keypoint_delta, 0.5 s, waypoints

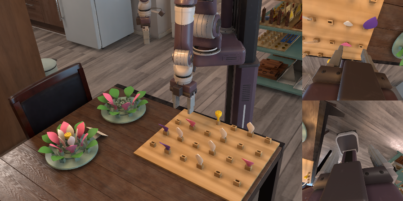R -69 660 1635, 0 100 0, 1 0 100, 94. L 76 744 1093, -1 100 1, -76 -2 65, 58. Base. Camera 872, -4 54 84, 100 7 0

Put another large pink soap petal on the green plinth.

R500500500500500500500500500 L525520496502502496505499500 B500500500
